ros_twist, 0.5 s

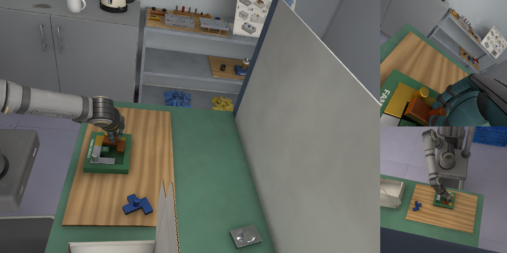R 448 57 64, 0 -1 -100, 42 91 -1, 7, tips 14 27 104, 21 47 105, 5 47 105. Camera 471 -629 739, 22 73 -65, 97 -14 18

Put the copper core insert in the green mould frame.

twist: {linear: {x: -0.009, y: 0.000, z: -0.016}, angular: {x: -0.03, y: -0.25, z: 0.00}}
gripper: {position: 0.000}
thumb: {thumb_x: 0.000, thumb_y: 0.000, thumb_z: 0.000}
index: {index_x: 0.000, index_y: 0.000, index_z: 0.000}
middle: {middle_x: 0.000, middle_y: 0.000, middle_z: 0.000}
